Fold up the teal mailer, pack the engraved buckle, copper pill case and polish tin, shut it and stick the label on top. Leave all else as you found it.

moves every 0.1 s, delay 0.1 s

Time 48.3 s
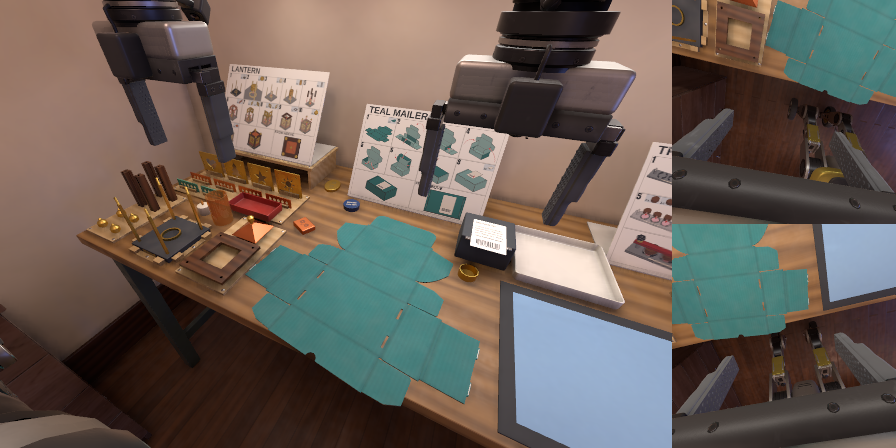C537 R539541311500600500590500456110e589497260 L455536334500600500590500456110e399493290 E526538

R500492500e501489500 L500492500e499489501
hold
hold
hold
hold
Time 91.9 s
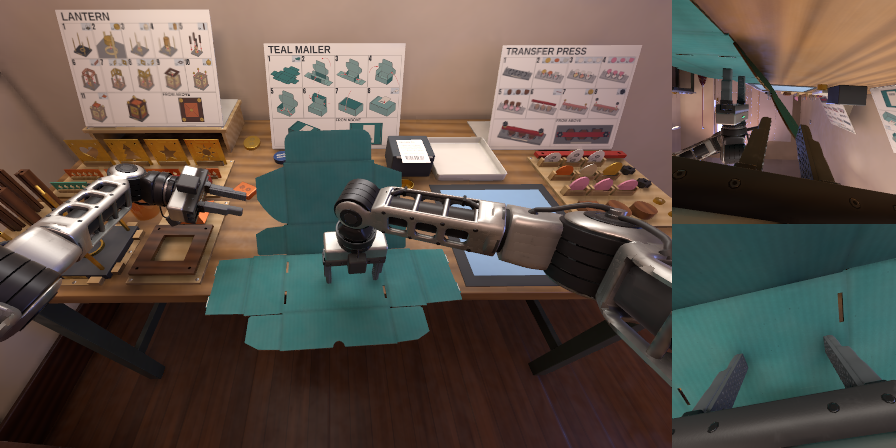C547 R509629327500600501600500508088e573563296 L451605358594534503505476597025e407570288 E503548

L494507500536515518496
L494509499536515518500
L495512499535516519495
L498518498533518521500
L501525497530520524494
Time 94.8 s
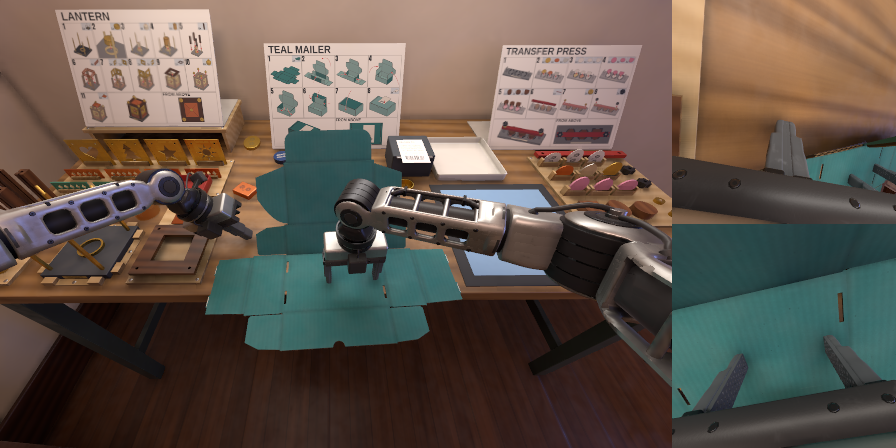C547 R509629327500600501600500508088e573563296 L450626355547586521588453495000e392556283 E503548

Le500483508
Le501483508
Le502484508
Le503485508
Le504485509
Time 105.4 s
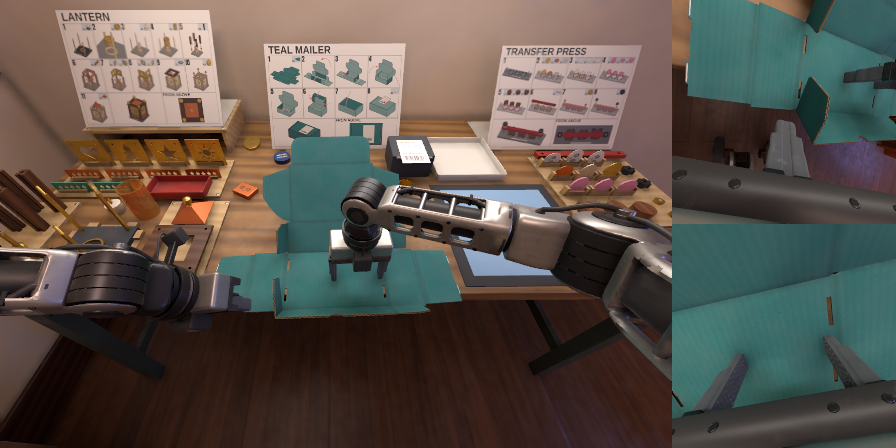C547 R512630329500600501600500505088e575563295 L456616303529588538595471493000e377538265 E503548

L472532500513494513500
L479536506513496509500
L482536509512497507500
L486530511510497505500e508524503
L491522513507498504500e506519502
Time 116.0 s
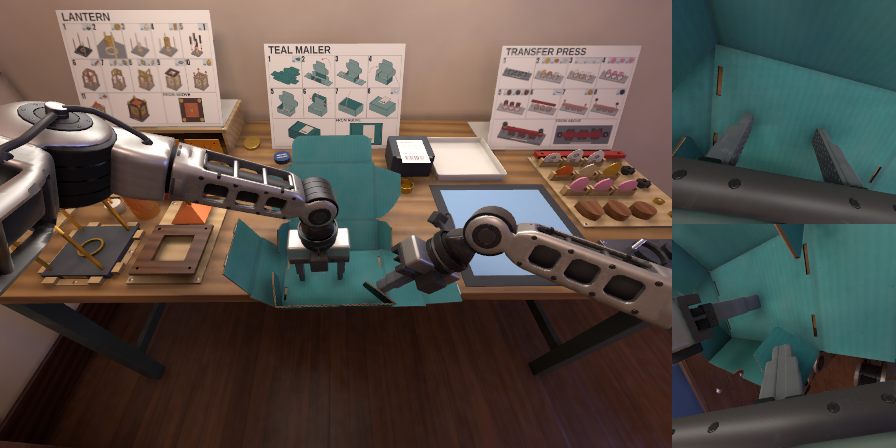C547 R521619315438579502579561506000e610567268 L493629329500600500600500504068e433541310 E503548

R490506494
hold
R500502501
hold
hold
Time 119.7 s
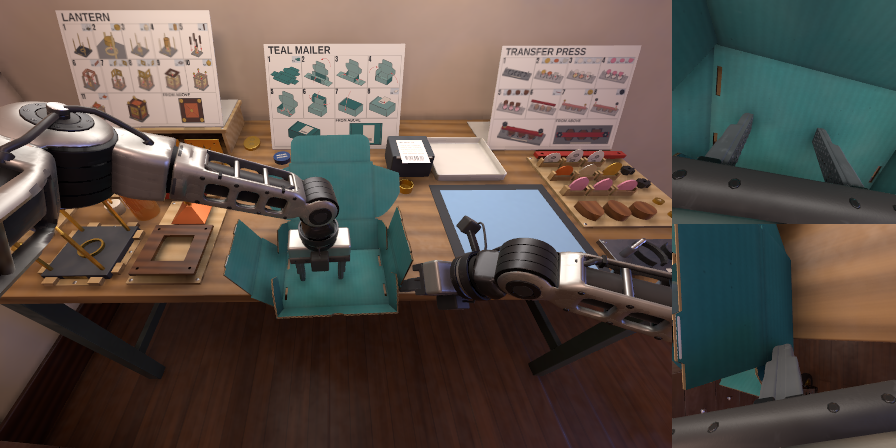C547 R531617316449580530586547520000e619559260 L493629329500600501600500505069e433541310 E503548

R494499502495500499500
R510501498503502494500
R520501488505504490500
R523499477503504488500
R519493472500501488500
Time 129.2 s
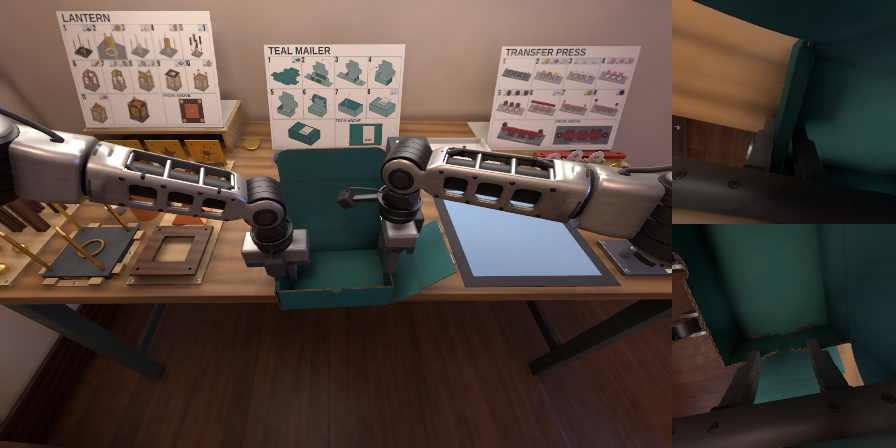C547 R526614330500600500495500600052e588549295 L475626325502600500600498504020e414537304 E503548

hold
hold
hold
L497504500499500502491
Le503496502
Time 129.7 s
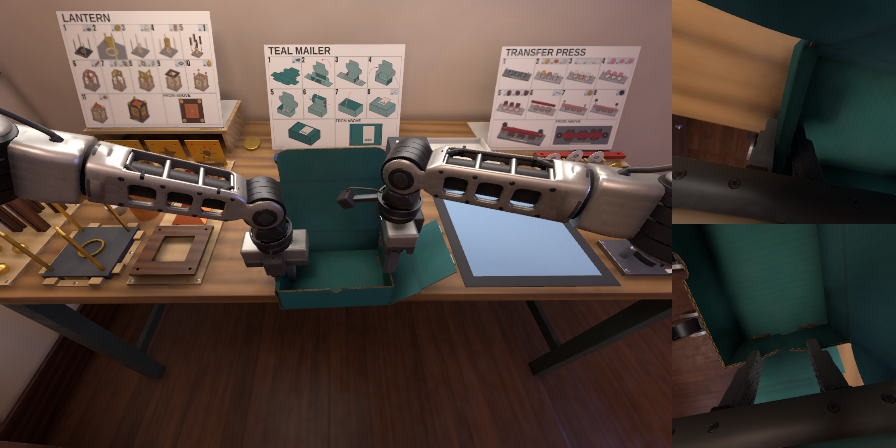C547 R526614330500600500495500600052e588549295 L475626325502600501600498504016e414537304 E503548

R502508500499501500500 L498504500499500503492
R503501498499502500500 L499507500499500502494
R505491495499505500500 L501511500500500501495
R510478492499513501500 L500515500500500501495
R516469493499521503490 L501518500499500500495
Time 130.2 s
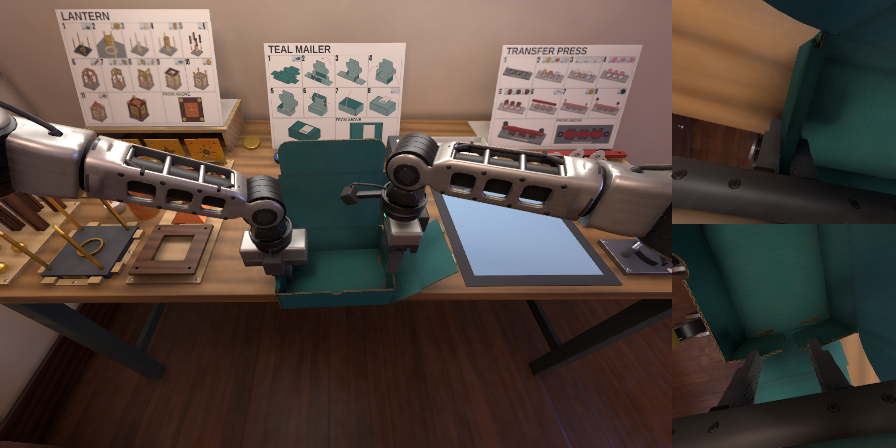C547 R528608328499600500506500600053e592547294 L474626325500600501600500504010e415535305 E503548

R525473495497530506500 L500519499499500500500
R531479497496537508476e533492478 L499517499
R534485499495539509500e535492473 L499516499
R536489501493539510488
R540496503491538511500
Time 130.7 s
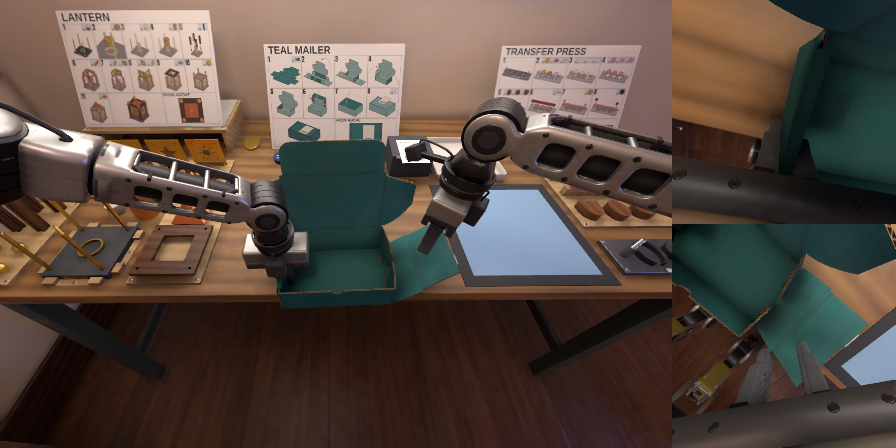C547 R545597326483599498566513574017e610543281 L475628325500600501600500504009e416536305 E503548

R542503505489537513492
R541507506489535514500
R536511506489532514492
R522523505490525514500
R508534505492518513500
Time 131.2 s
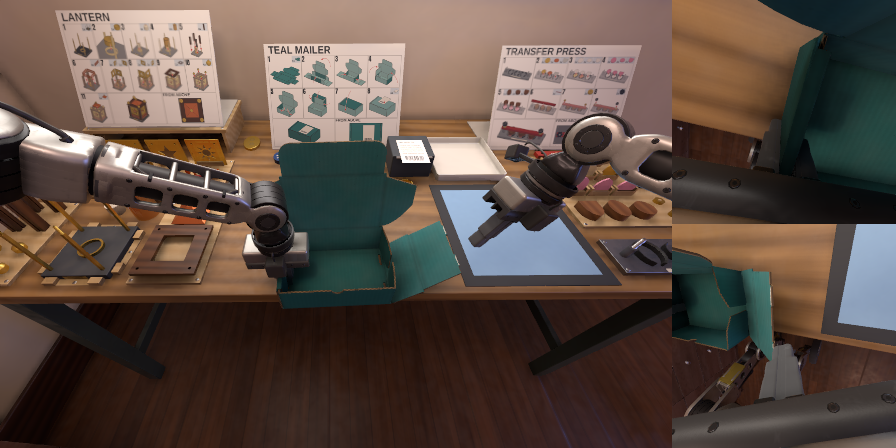C547 R565602328456590497588544517000e620546265 L475628325500600501600500504009e416537305 E503548

R500533504494511510500
R497524503496506507500
R498513502
hold
R500501502500500500500
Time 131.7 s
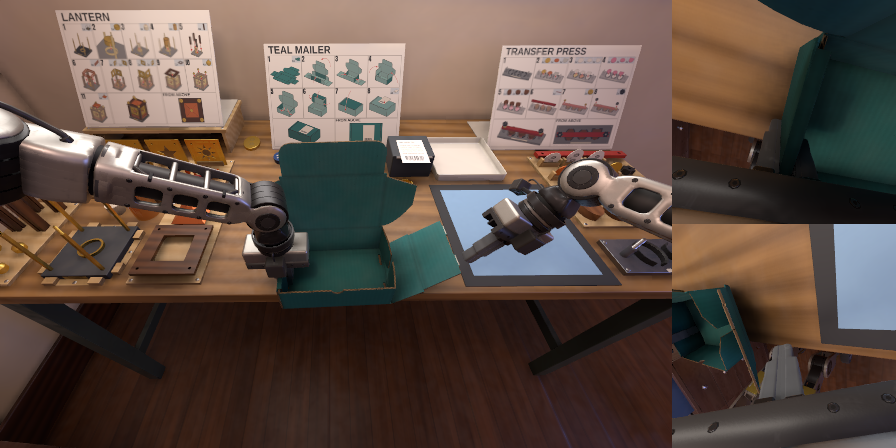C547 R565613328445584497584555504000e619551264 L475628325500600501600500504009e416536305 E503548

hold
R498502502
R492505502
R486507503
R480498503500499499500
R476486501500499497500e497493510
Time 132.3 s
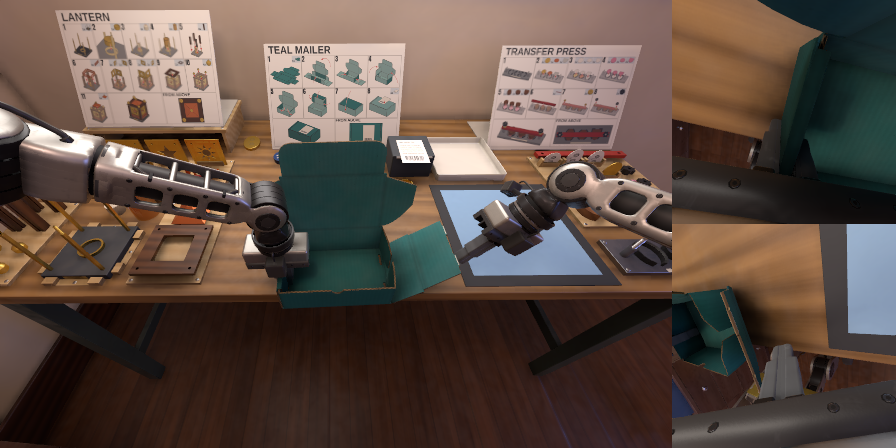C547 R560614329445584497584555504000e618553266 L475628325500600501600500504009e416536305 E503548

R474477500500500496500
R473474500500500495500
R470477500500500492500
R467481500500500489514
R469488500500500487500
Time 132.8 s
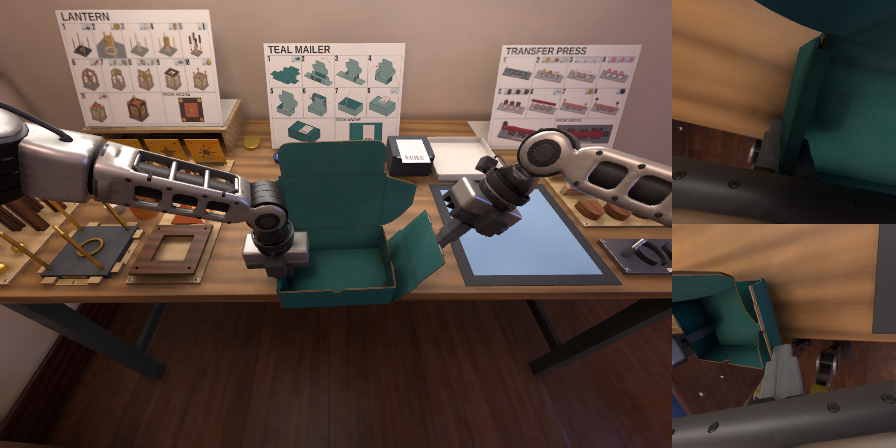C547 R545601328456590498589544504000e615548273 L475628325500600501600500504009e416536305 E503548

R473495500501500486524
R477500500501500486500
R480504500500500487527
R481509500500500491500
R482513500500500495507
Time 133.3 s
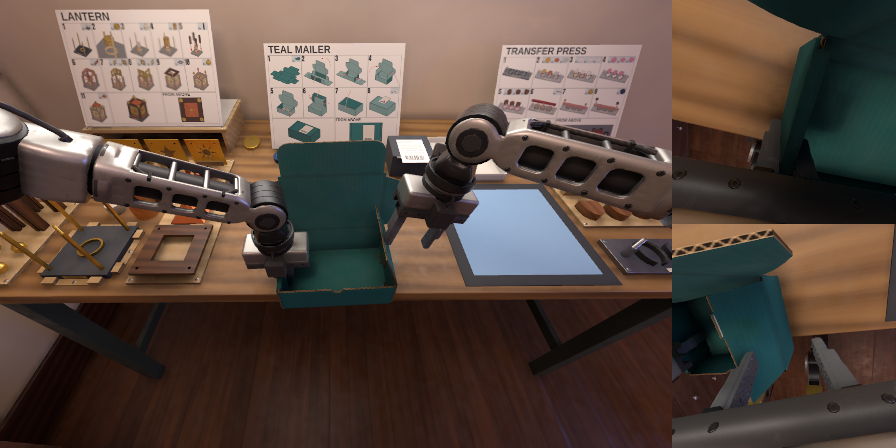C547 R530600328481598499598519505063e601545288 L475628325500600501600500504009e415536305 E503548

R485517500
R486518500e489506506
R489519501e492505504
R492518501500499499500
R495513501500499491500
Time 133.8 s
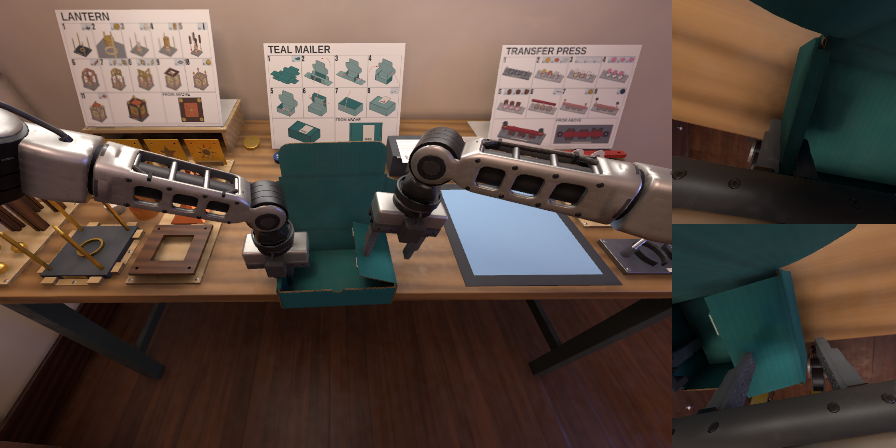C547 R524608327483599499598517505069e596548291 L475628325500600501600500504009e416536305 E503548

R497510501500500483495
R498513501500500487500
R499519501500500495496
R500524501
R500526501500500500491
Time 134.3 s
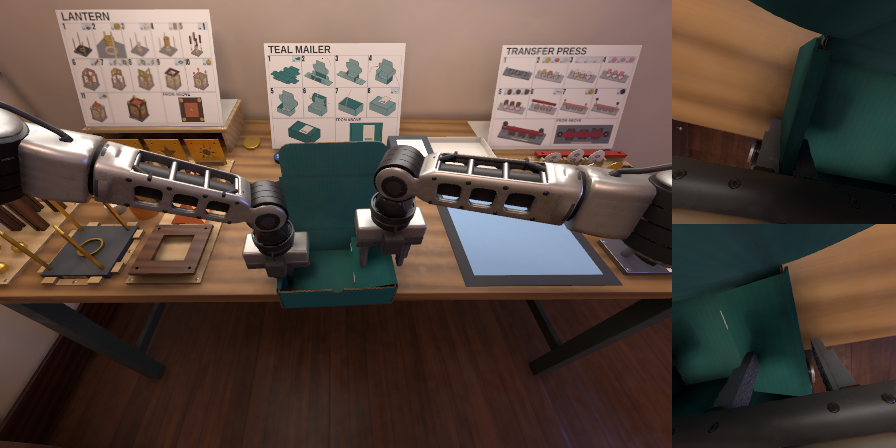C547 R523618327500600500600500505060e586551296 L474628325500600501600500504009e415536305 E503548

R503524501
R507519502500500500484
R508512502
R508505501500500500488
R507502501
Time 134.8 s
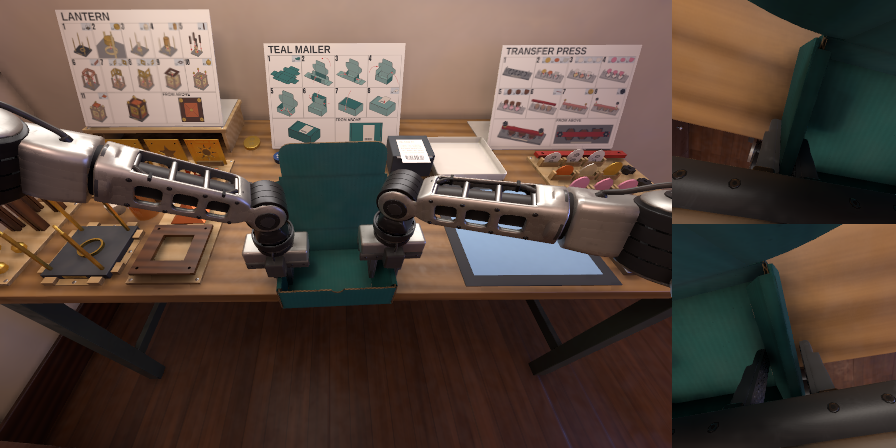C547 R525625327499600500600501505027e587554294 L475628325500600501600500504009e416536305 E503548

R508502502499500499490
R508502502499500498490
R507502502500500498490
R506502502500500498490
R504503501500500498491
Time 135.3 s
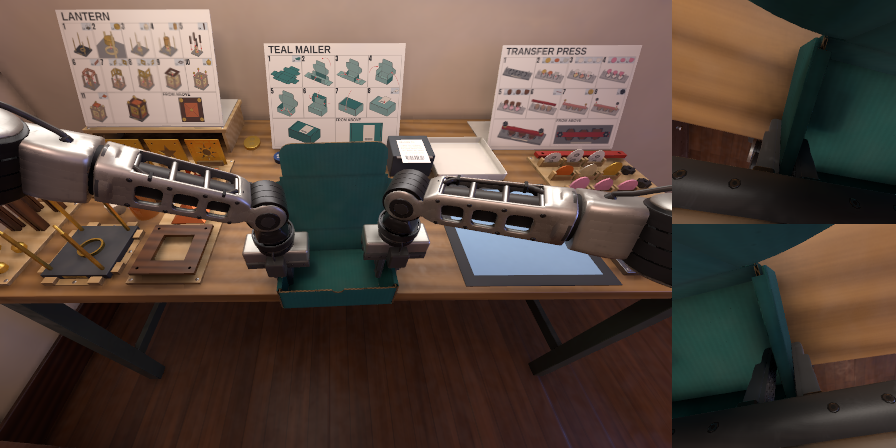C547 R526625328497600500600503505017e589554293 L475628325500600501600500504009e416536305 E503548

R504507501500500497492
R503511501500500497492
R503515501499500498492
R501517501499500499495
R500516501499500499491
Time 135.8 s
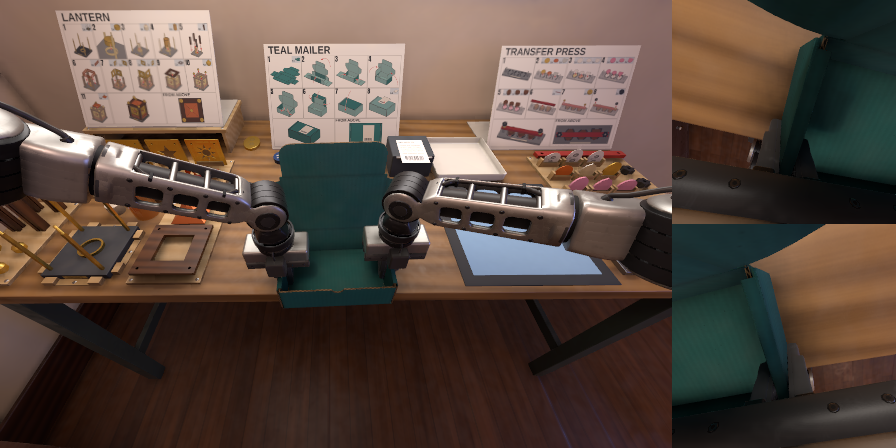C547 R527627328500600500600500505010e588555294 L475628326500600501600500504009e416537305 E503548

R500516500
R500516500499499501500
hold
hold
hold
hold
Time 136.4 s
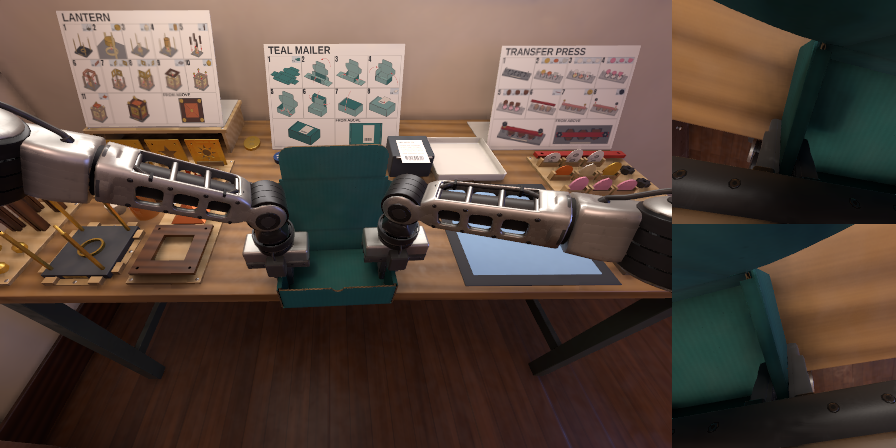C547 R527627328500600501600500505009e588556294 L475628326500600501600500504009e416537306 E503548

R500504501498500500500e499497501 L499503499
R500496502498501500500 L499496502
R495493504499503500500 L495493508499503500500
R490493506500506500500 L490494515500505500500
R487497507500507500500 L487497518500506500500
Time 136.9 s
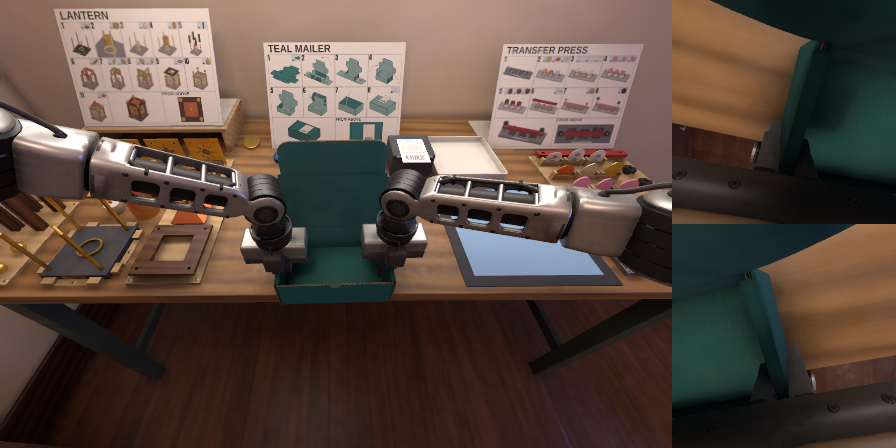C547 R526626328500600500600500502009e588554294 L473626327500600500600500501009e415536304 E503548

R487500507500506500500 L488500517500506501500
R493501504500504500500 L493500510
R498500501 L498500503
hold
hold
L500501500500500500500
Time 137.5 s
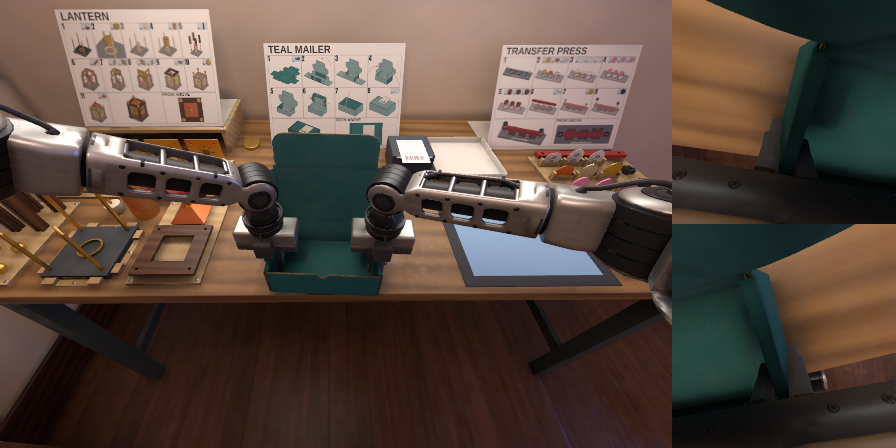C547 R522626331500600500600500495009e583555295 L469626333500600500600500495009e414536304 E503548

hold
R500500499
R499499499
hold
R499500499
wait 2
B503500499
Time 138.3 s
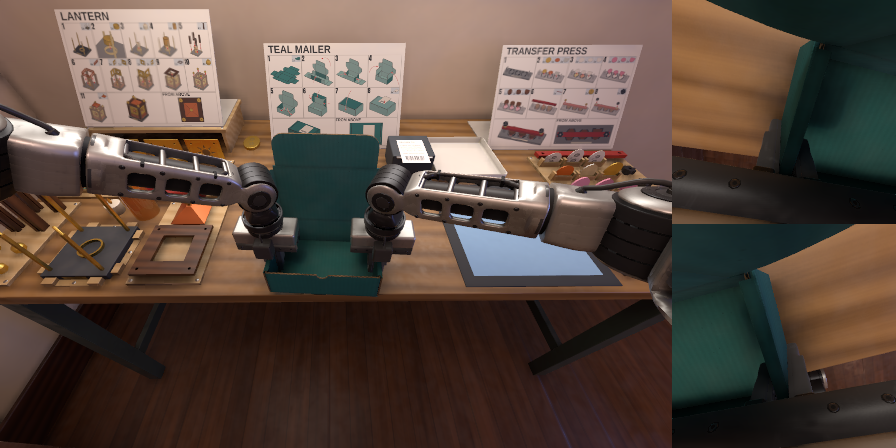C547 R522625330500600499600500494009e583555295 L469626333500600500600500494009e414536304 E503548

B511500498
L501500501500500500500 B524500496
L501501502 B537500493
B548500491
B556499490
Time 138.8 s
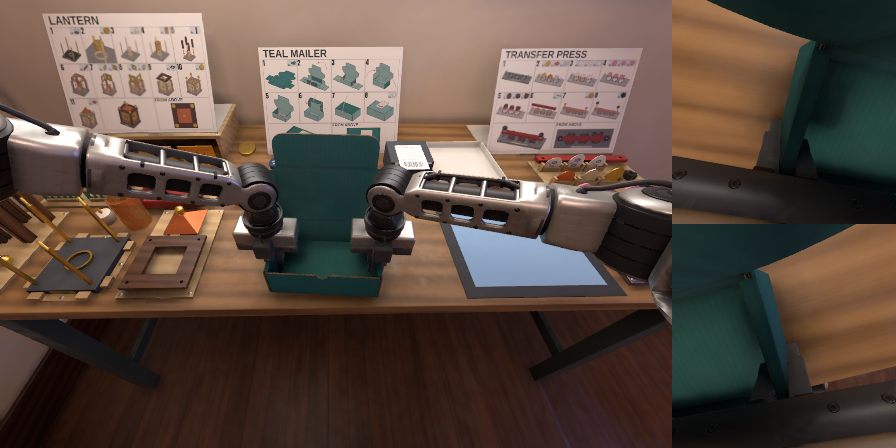C547 R522625330500600500600500494009e583555296 L469626333500600500600500494009e414536304 E503548

B560499489
B560499489
B557500490
B551500491
B543500492
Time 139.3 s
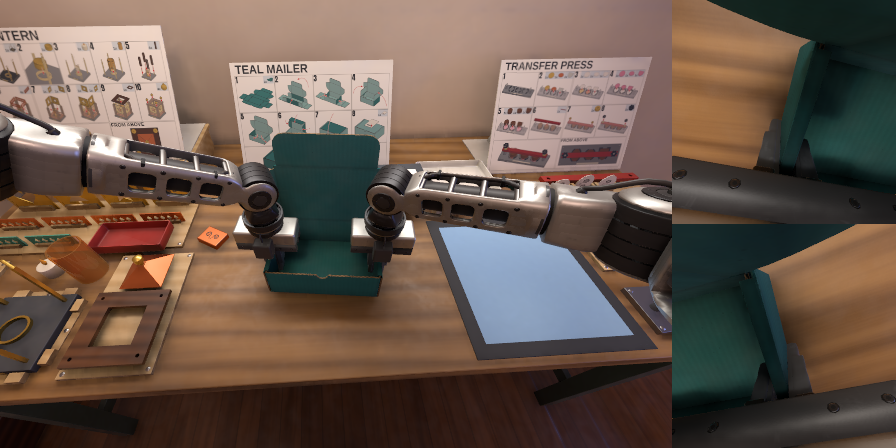C547 R522626330500600499600500494009e583555295 L469626333500600500600500494009e414536303 E503548

B532499494
B520500496
L500499499
hold
hold
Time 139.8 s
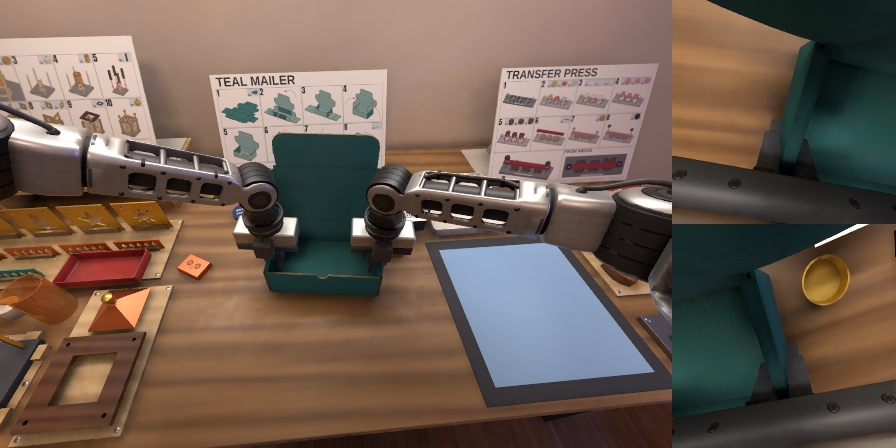C548 R522626330500600499600500494009e583555295 L469626333500600499600500494009e414536303 E503548

hold
hold
hold
hold
R500505500500500500500 L500505500
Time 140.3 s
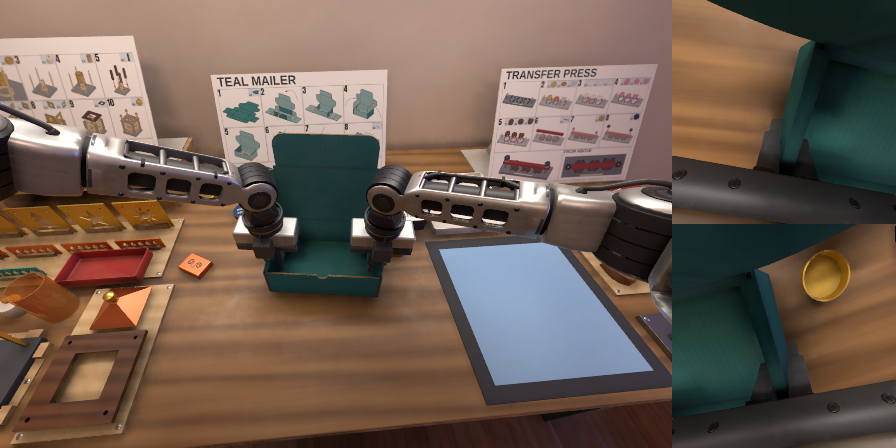C547 R522625330500600500600500494009e583555295 L469626333500600500600500494009e414536304 E503548

R500510500 L500510500
R500508500 L500508500
R500502500500500500513 L500502499500500500513
R500497498 L500498499
R500490498 L500491499
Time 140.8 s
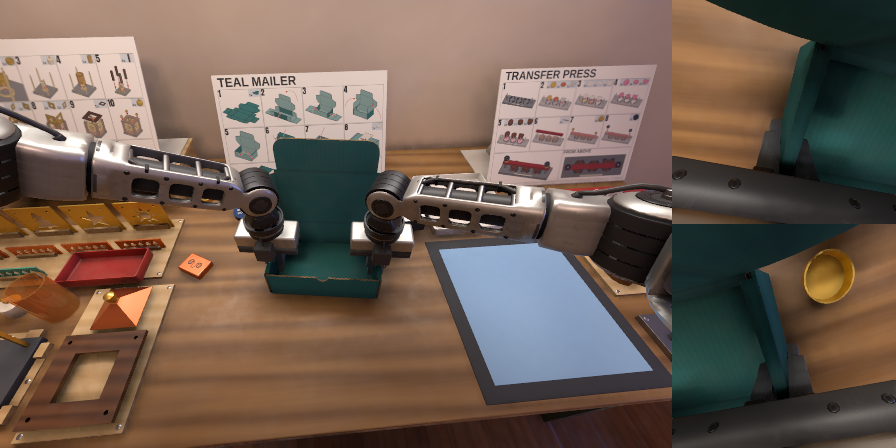C547 R522628330500600500600500494022e582556295 L469628333500600501600500494010e414537304 E503548

R501476499 L499475499
R501465499 L499463499
R500462500e503491502 L500461500e493478497
R500466500e503482504 L500466500e496480497
R499480500 L501480500
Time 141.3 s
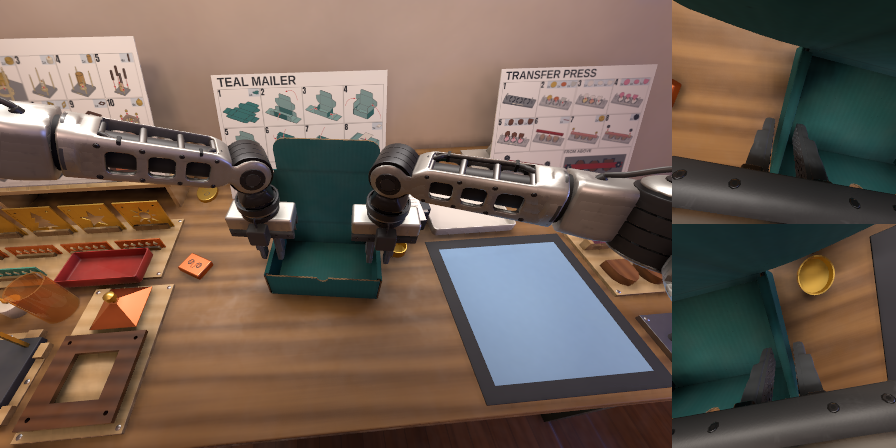C547 R522614330500600500600500494022e585551296 L469614333500600500600500494022e411529302 E503548

R498493501500500500478 L502494500499500500478
R498503500 L502503500
R499507500 L501507500
R500510500 L500510500
R500512500 L500512500
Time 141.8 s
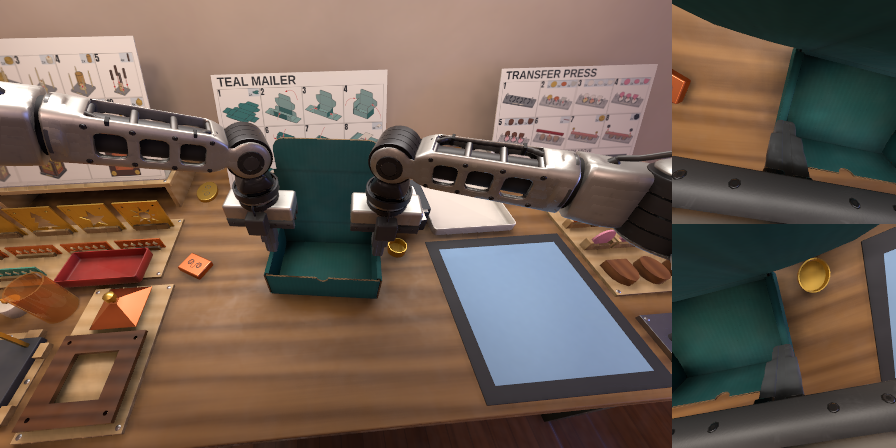C547 R521610330500600500600500494000e585548297 L470610333500600499600500494000e411527302 E503548

R500512500 L500512500
R501513500 L499514500
R501514500 L499515500
hold
hold
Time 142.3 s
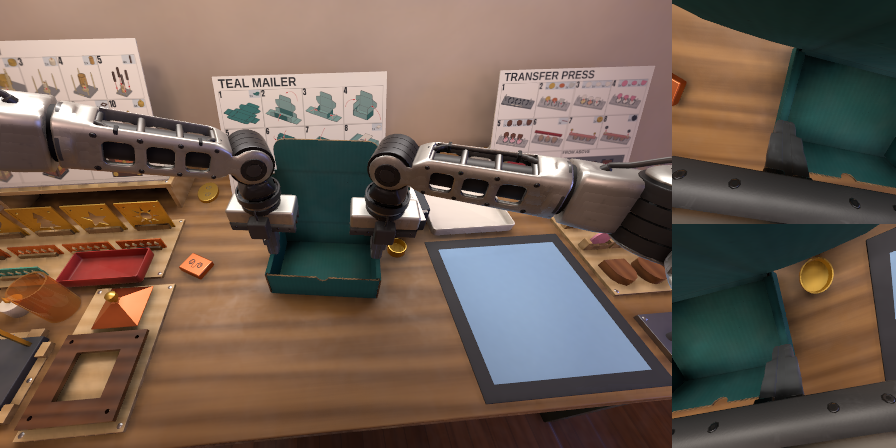C547 R521612331499600501600501494000e584549298 L470612334500600501600500494000e411529304 E503548

hold
R501503500 L499505500
R501491500499499500500 L498494500
R503474500501495501500 L494481501500501500500
R507461500504488502510 L488472502502502500510
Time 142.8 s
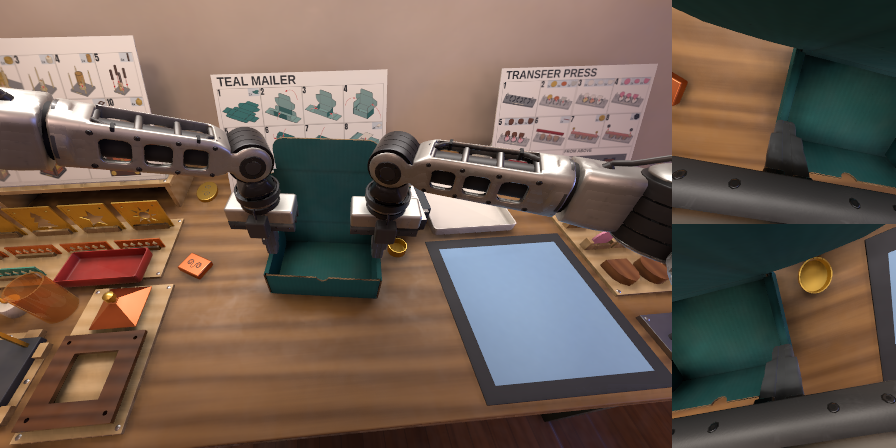C548 R521609329499600500600501496000e586546296 L469609332499600499600501494000e409527301 E503548

R515466501508476504508 L471480505503505500508e477488485
R520474503512466506517 L454493510504508500522e470493479
R522477505513461507500 L444499514505510500500e465498473
R522478506512459508529 L443499517506511500540e468500472
R522480510511459509500 L454501528507512499531
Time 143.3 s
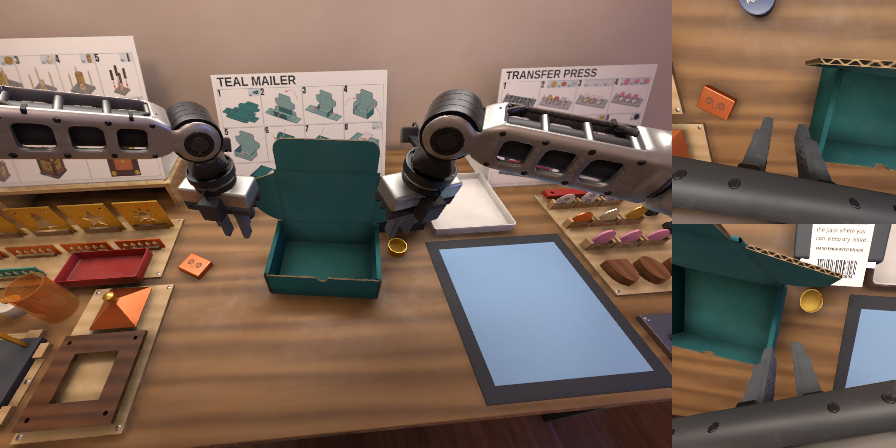C547 R531592331485598515586506551034e604540286 L447603338500600507598501480046e393524289 E503548

R521480515509459510500 L470502540508512498529
R520482518507459510500 L489504550509512497500
R518484519507460509497e505498495 L504506556510512495500
R512487522506466508500 L510510551510510495500
R505491525505473506500 L509514541508508497500
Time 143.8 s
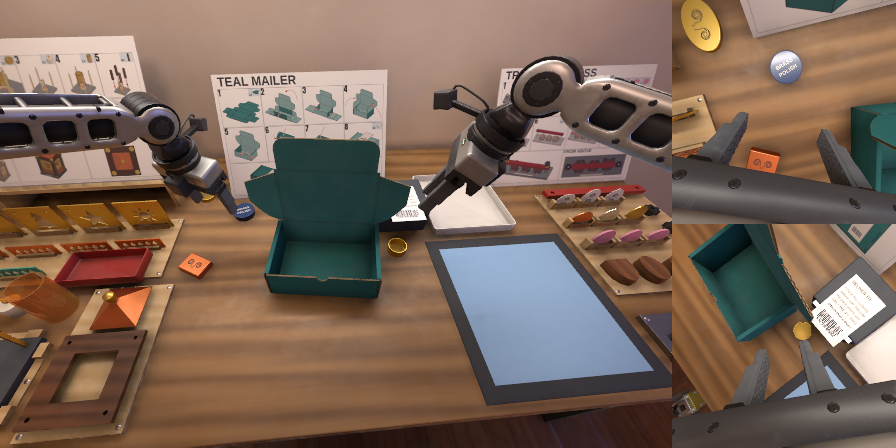C547 R541583339459591509532505595032e611539280 L437604360509597521592500461079e395528291 E503548

R495499524503484503500 L506518525505505498500
R490504520 L503519509
R492503512 L502512501
R497501504501500500497 L502504500
hold
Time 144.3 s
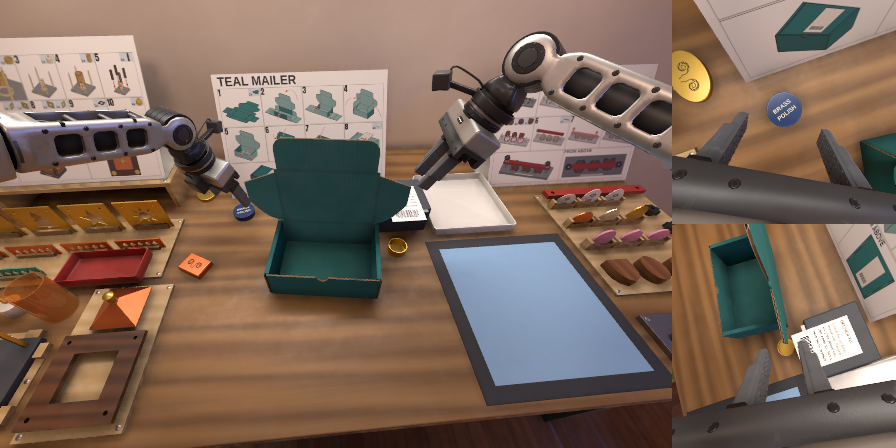C547 R539581350452588501506502600032e602540288 L440612372514595527589500454079e401535296 E503548

hold
hold
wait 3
L500499499
L500499498e499495499
hold
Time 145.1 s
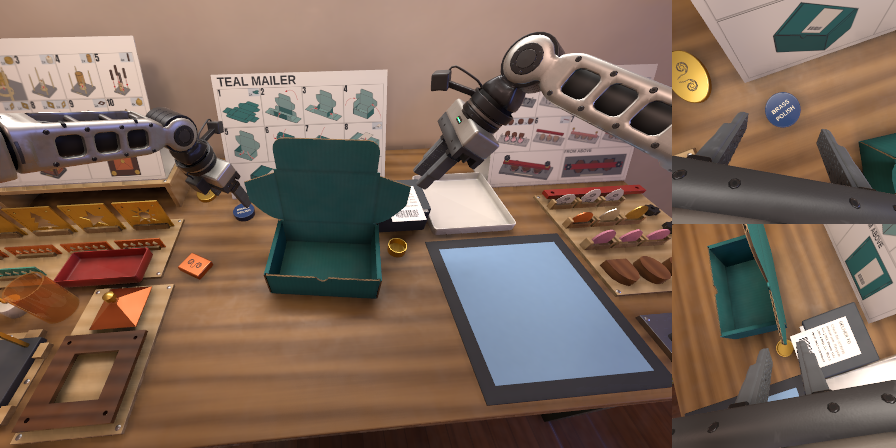C547 R539581350452588501506502600029e602541288 L440612371514595527589500454079e401534296 E503548

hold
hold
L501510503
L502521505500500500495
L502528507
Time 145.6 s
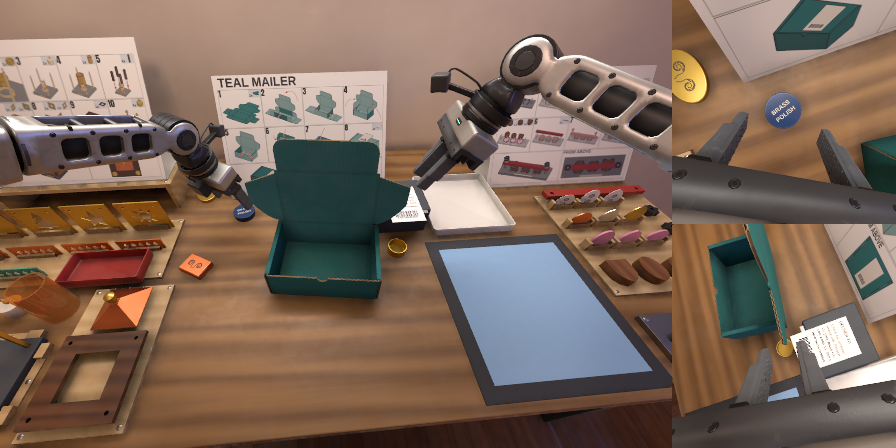C547 R539582350452588501506502600029e602541288 L440617372514595527589500454074e403537298 E503548

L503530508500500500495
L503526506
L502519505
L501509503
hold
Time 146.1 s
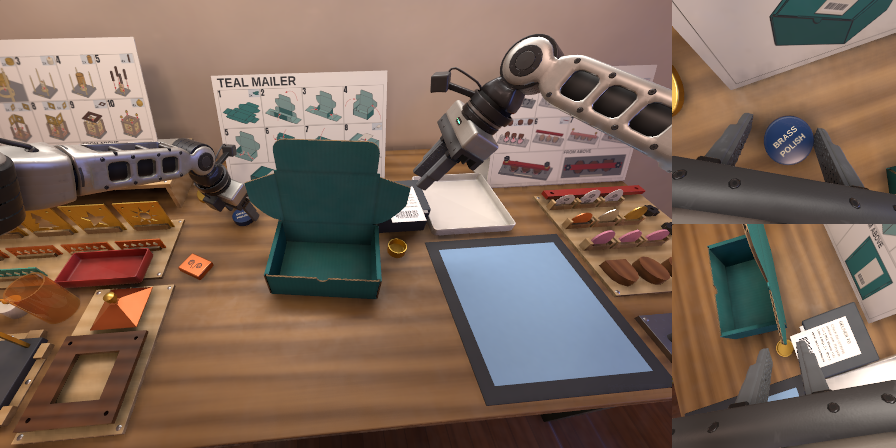C547 R539582350452588501506502600029e602541288 L442629375514595527589500454069e410545300 E503548

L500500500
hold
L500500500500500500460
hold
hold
